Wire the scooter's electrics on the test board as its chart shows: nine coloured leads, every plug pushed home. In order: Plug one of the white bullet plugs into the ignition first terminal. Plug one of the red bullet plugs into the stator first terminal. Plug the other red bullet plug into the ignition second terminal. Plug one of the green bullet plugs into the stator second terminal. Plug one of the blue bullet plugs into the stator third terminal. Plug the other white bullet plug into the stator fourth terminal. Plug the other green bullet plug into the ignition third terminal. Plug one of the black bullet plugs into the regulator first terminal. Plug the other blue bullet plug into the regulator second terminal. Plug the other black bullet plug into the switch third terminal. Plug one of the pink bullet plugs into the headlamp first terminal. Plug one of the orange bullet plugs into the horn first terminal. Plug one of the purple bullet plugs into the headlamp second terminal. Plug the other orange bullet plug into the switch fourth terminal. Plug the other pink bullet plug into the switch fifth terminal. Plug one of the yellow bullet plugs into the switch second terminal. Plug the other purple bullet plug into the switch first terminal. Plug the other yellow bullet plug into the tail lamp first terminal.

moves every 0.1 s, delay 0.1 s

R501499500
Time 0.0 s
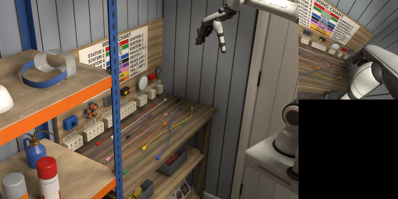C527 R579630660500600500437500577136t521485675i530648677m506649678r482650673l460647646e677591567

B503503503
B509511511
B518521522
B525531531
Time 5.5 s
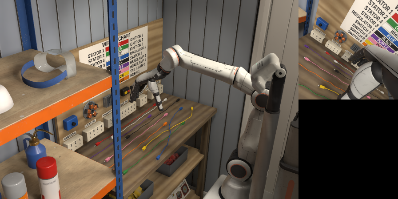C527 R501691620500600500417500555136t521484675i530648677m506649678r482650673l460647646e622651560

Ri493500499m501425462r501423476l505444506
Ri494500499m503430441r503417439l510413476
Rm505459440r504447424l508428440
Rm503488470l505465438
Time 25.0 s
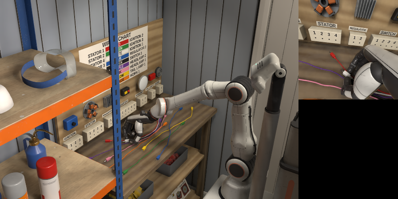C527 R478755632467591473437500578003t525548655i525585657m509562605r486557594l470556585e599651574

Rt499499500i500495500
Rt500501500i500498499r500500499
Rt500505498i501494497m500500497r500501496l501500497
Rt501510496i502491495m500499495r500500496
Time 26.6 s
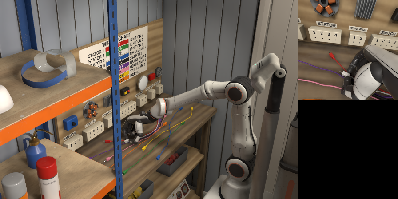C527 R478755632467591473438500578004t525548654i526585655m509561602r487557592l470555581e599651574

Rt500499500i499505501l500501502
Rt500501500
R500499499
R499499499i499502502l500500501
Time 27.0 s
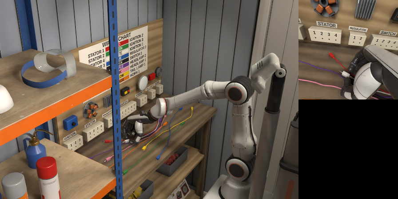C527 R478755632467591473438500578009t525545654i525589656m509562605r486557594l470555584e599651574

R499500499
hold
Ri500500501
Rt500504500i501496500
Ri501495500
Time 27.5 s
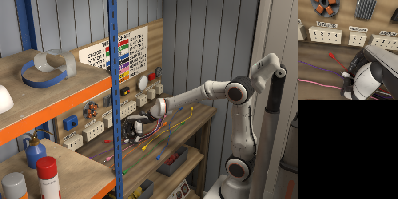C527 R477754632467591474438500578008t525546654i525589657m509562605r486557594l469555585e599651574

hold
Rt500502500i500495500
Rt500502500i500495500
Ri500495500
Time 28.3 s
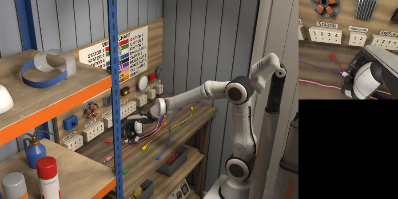C527 R477754632467591473438500578000t525551655i526581657m509562605r486557594l470555585e599651574

Rm500500495r500500496l501501496
Rm500500495r500500496l501501496
Rr500500496
Rm500500496r500501496l500501497
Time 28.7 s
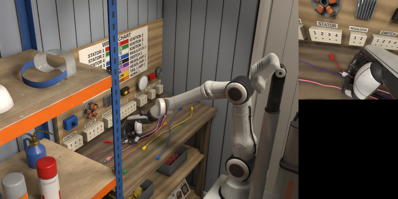C527 R477755632467591473438500578000t525552654i527580656m509562599r486557589l470557580e599651574

Rm500500496r500501496l500501497
R500498500t502514493i502486492m500500496r500501496l500501497
R500495500t502518491i503483490m500500496r500501496l500501497
R501492500t502519491i502482490m500501496l500501497
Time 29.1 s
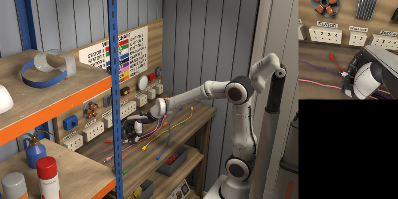C527 R477754632467591473438500578000t525552654i527580656m509562594r486558584l469558575e599651574

R501490500i501482489r500502498
R501490500i497483490m500502498r499502498
R500490500
R500493500r499502498
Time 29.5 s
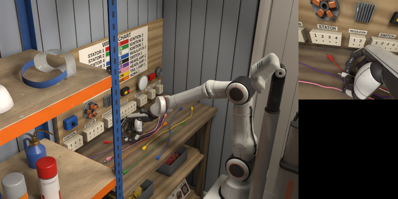C527 R477751632467591473438500578000t523553654i531579657m509563590r486559581l469559573e601651573

R501496500i504481488
hold
hold
hold
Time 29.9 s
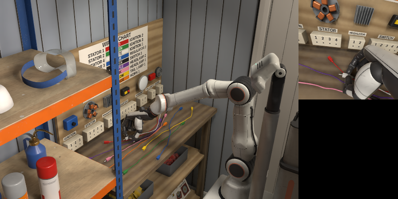C527 R477749632467591473437500578000t522553654i527579658m509564589r485561579l469559572e601651573

R503494490t504520490i502480487
R505488479t504520489
R504482472500502499500i502480486
R501480471499504498500
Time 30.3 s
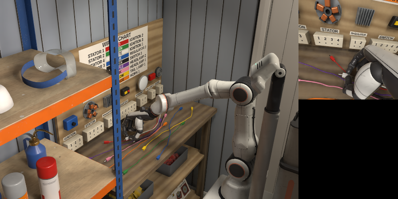C527 R478747627467590473438500578000t522553654i527579658m509564589r485561579l469559572e605650570

R498479471498507498500
R495478471497509498500
R491477470496512497500
R486476467495515496500
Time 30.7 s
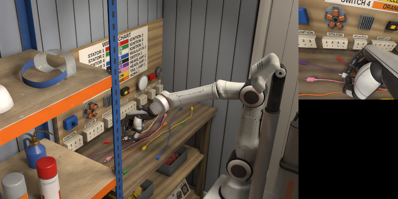C527 R477738615466590475446503584000t522553654i528579657m509564589r485561579l469559572e612650566

R481476464494518496500
R474478459492521496500
R469482457490523497500
R465488456489524498500
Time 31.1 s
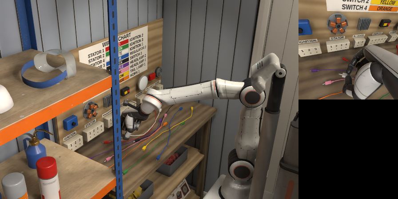C527 R470728599464590476471513595000t522553654i528579657m509564589r485561579l469559572e608650567

R465496460490524499500
R463502463490524500500
R462508467489524501500
R461515472489525502500
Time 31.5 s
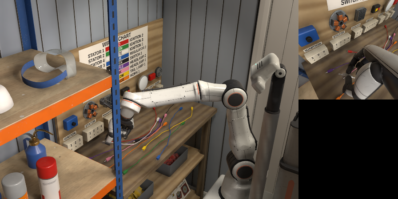C527 R454725581456587479508528596000t522553654i528579657m509564589r485561579l469559572e588653566

R460521482490524504500
R458526494491522505500
R461527508493518505500
R468523521495512504500
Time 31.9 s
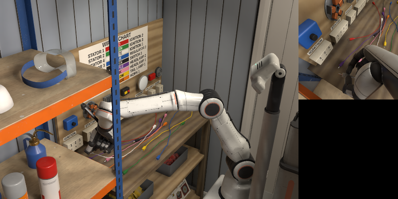C527 R436734573446583485540541582000t522553654i528579657m509564589r485561579l469559572e564663562

R476516527497506503500
R483509526
R489504520
R495500510t503520490
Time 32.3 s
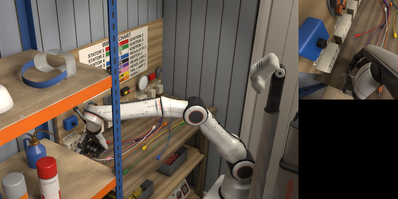C527 R424742583442580488549546574000t522553654i528579657m509564589r485561579l469559572e552672565

hold
hold
hold
hold
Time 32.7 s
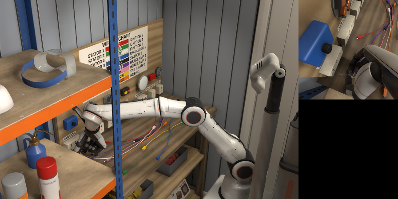C527 R422742585441580488548547574000t522553654i528579657m509564589r485561579l469559572e551673566

hold
hold
R502498500
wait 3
R501499501499501499500
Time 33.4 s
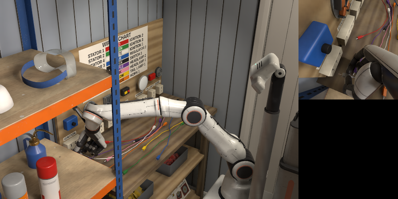C527 R422742585441580488548547574000t522553654i528579657m509564589r485561579l469559572e551672566

R500499503498504498500
R498500504498507497500
R497500503498507497500
R497500503498505498500
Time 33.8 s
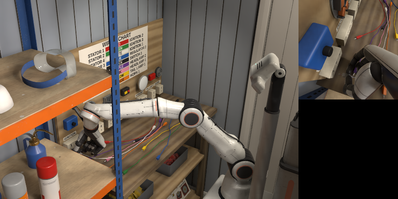C527 R422742586443581489553547570000t521553654i528579657m509564589r485561579l469559572e548676566

R497499503499504499500
R498499504t503519490i503479485
R497499503
R497499503
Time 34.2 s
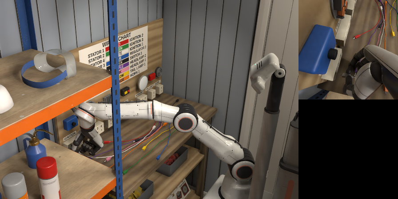C527 R420743587444583492559546566000t521553654i527579657m509564589r485561579l469559572e543681567

R498498502
R498498503
R498499503
R499500502
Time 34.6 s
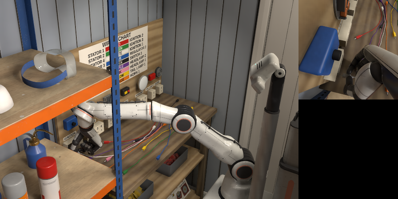C527 R419742588444583492559546566000t520553654i526579657m509564589r485561579l469559572e542682567

hold
hold
hold
R499499501
R498499502
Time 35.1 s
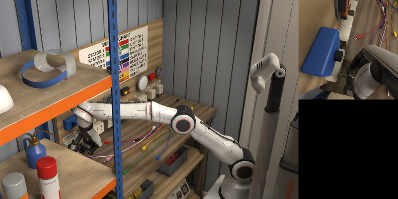C527 R418743589444583492559546566000t519553654i526579657m509564589r485561579l469559572e541683567

hold
hold
R498499501
R497499502
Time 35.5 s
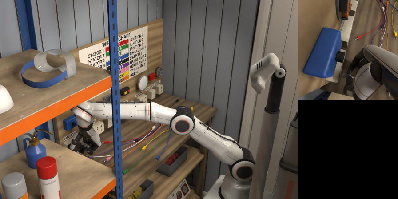C527 R418743589444583492559546566000t520553654i526579657m509564589r485561579l469559572e541684568

R496500503
R495500504
R494500505t505519491i505478485
R493500505
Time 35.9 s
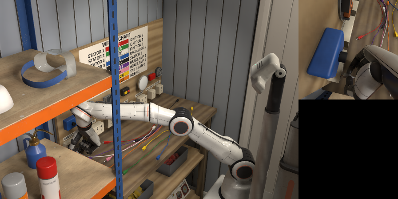C527 R417743590444583492559546566000t518553654i526580657m509564589r485561579l469559572e539686568

hold
Rt511519490i505480487
hold
hold
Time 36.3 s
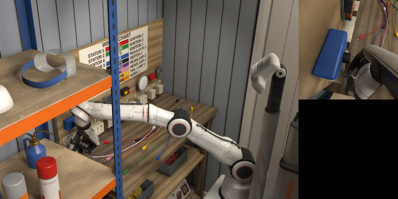C527 R416743591444583492559546566000t516554653i526580657m509564589r485561579l469559572e538688568

hold
hold
hold
hold
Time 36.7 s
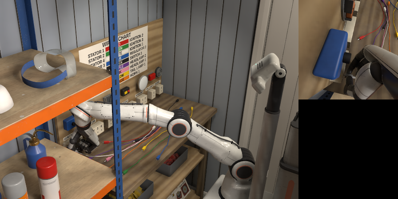C527 R415743591444583492559547566000t519553654i526579657m509564589r485561579l469559572e537688568

R497500503
R495500504
R496501504500500500500t506520490i504480488
hold
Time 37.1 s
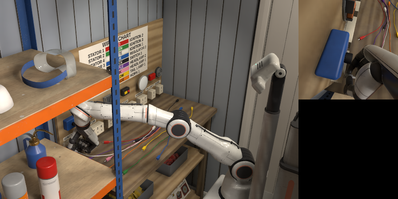C527 R415743591444583492559546566000t519553654i526579657m509564589r485561579l469559572e536690568

hold
R500500501
R501500501
R502500500
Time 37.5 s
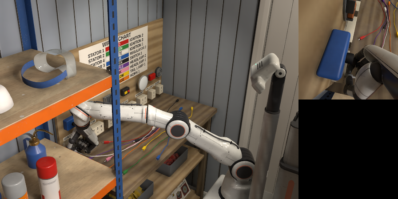C527 R415743591444583492559547566000t520553654i527579657m509564589r485561579l469559572e536690568

R503500499
hold
hold
R501499500
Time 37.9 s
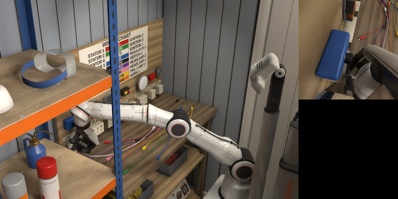C527 R415743591444583492559546566000t520553654i528579657m509564589r485561579l469559572e537689568

hold
hold
R502499500
Rt504517491i502483489
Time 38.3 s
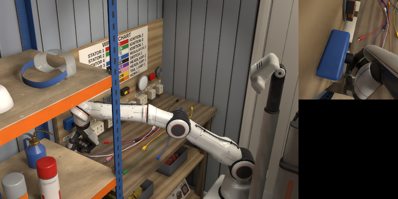C527 R415742591444583492559546566000t520553654i528579657m509564589r485561579l469559572e537689568

Rt502507497i501493496
Rt500499500i501500500
Ri500501500
R501499500t500498500i500502500
Rt500498500i499503500
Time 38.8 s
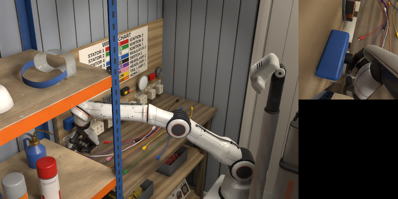C527 R415742591444583492559546566000t520551654i528580657m509564589r485561579l469559572e537689568

Rt501495500i500505500m500500501r501500501l499500501
Rt502492501i498508500m500498507r501499502l499499502
Rt503495500i498505499m500497511r501497509l500497507
Rt503499500m500498511r500498506l501498505
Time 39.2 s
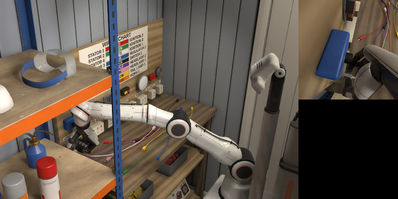C527 R415743591444583492559546566008t521545655i526587657m509563594r486560581l468558574e537689568

Rm499500508r500496506l502498507
Rm499500505r499499507l502499506
hold
Rt501500500m500500502
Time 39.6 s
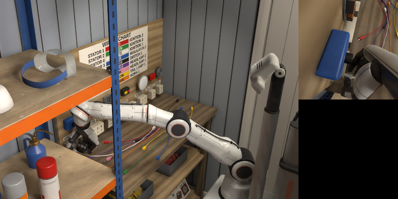C527 R415742591444583492559546566008t524546654i525588657m509561604r486556591l470555583e537689568

Rl500500501
Rt501501500i500498500r500500501
R507496499t500502499i500497499
R514493497t500501500i500499500
R522487499501498499500t500503499i500497499m500501500r500500499
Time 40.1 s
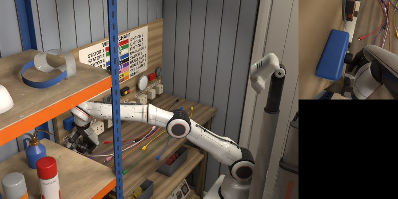C527 R416742591445583492559546566007t525546654i525587656m509561605r486557594l469555584e538687568

R527486503503494498500t500500501i500499500r500500501
R533487511505489496500t500502499i500497499r500500499
R538490518507485495500t500500501i500500501m500500501r500500501
R539494527510482494500
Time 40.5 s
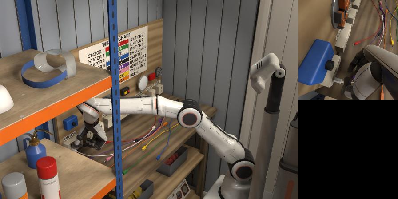C527 R426738592447584490554542573005t525548654i525585656m509562605r486557594l469555584e550674568

R537498532511481494500t500499501
R535502536512480495500
R535504539514479497500
R533506538514479499500
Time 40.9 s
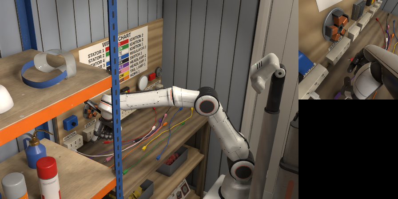C527 R442737606456589490531526592005t525548655i525586657m509562605r486557594l469555584e568661571

R530508536513480499500
R524511530512482500500
R517513523510485502500
R510516516507490502500
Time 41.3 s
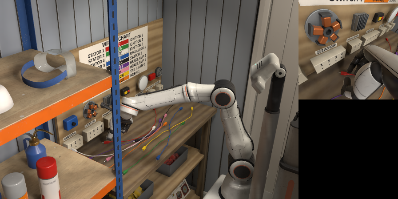C527 R455741622459591493500507600005t525547655i525586657m509562605r486557594l469555584e583654572

R503516509504495501500
R499512503502498501500
hold
hold
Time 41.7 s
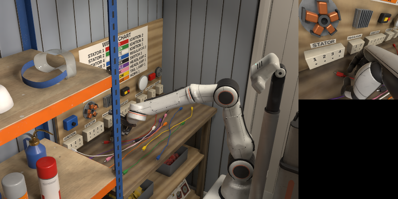C527 R457748626458591495489501599005t525547655i525586657m509562605r486557594l469555584e586654573

hold
R501499501
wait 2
R501499501
hold
R501499501
hold
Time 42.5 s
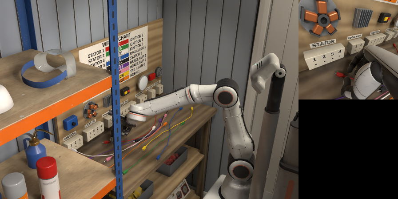C527 R457748627458591495489500599005t525547655i525586657m509562605r486557594l469555584e585654573

hold
R500499500
R498500501
R496500501
R495500501500501500500
R495500500
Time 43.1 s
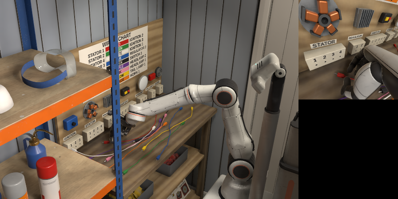C527 R455748627458591495489500599005t525547655i525586657m509562605r486557594l469555584e584654573

R495500500
R496500500
R496501500501501500500
R496502500
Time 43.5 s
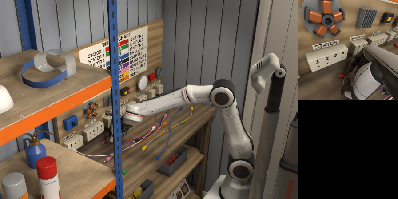C527 R453749627458591496490500600005t525547655i525586657m509562605r486557594l469555584e582655574

R496503500
R498503501
R498503501
R499504500500501501500
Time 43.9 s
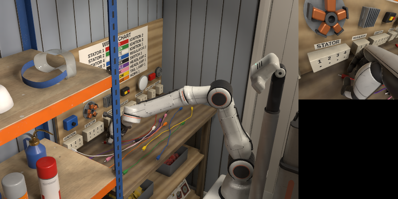C527 R451751627458591497491500600005t525547655i525586657m509562605r486557594l469555584e579656574

R500505500
R501505500
R501504500
R501504500
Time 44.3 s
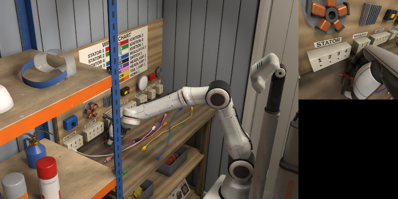C527 R450753627458591497492500600005t525547655i525586657m509562605r486557594l469555584e578657574

R501504500
R501505500
R501505500
R501499500
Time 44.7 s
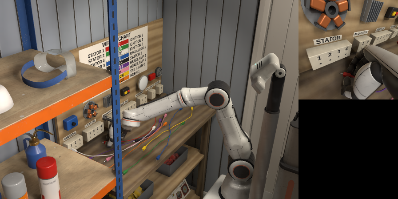C527 R450755627458591497492500600005t525548655i525586657m509562605r486557594l469555584e577657574

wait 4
Ri499500499
Rt499500500
R501498501
R501497501
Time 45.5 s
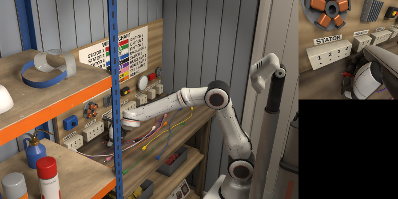C527 R450755627458591497492500600005t525547655i525586656m509562606r486557594l469555584e577657574

R501497500
hold
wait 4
R502498499
hold
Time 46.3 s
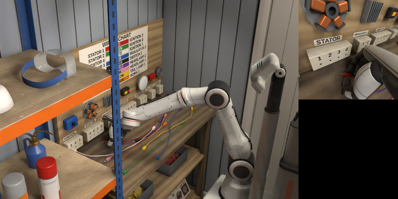C527 R450755627458591497492500600005t524547655i525586656m509562606r486557594l469555584e577657574

hold
hold
R501500500
Rt500503500i500498500
Rt500505500i500496500
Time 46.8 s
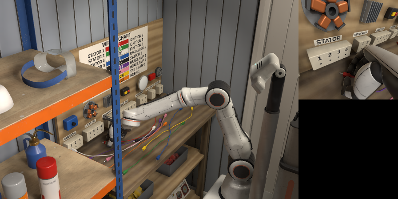C527 R450754627458591497492500600005t524547655i525586656m509562606r486557594l469555584e577657574

Ri500495500
Rt501504500i501495500
Ri500498500
Rt501501498i501497498m500500499r500500499l501500499
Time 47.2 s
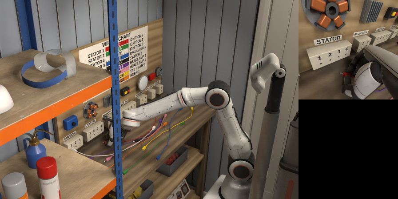C527 R450755627458591497492500600000t524552655i525582657m509562605r486557594l469555584e577657574

Rt501505496i501494496m500500496r500500496l501501497
Rt501508495i502491495m500499495l501501496
Rm500500495r500500496l501501496
Rm500500495r500500496l501501496
